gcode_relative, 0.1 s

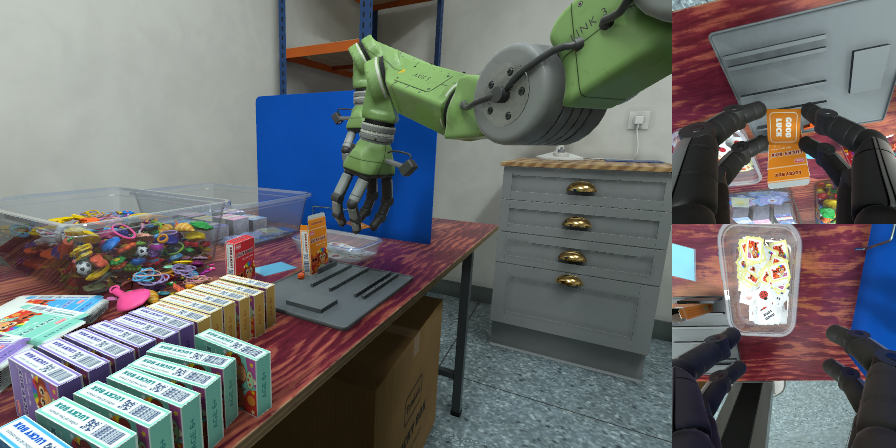R 551 -230 199, 0 1 -100, 1 -100 -1, 78, tips 18 -47 147, 18 47 147, -18 47 147, -18 -47 146. L 453 -27 123, 21 -1 -98, 21 98 3, 31, tips 18 23 147, 18 -24 146, -18 -23 146, -18 23 146. Base. Camera 98 622 269, 52 -83 -20, -85 -53 1

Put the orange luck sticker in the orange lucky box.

T1 G91 G1 X0.0 Y0.0 Z0.0 A0.0 B0.0 C0.0 S78.1
T2 G91 G1 X6.3 Y-1.7 Z5.5 A-0.7 B-4.9 C1.6 S29.1
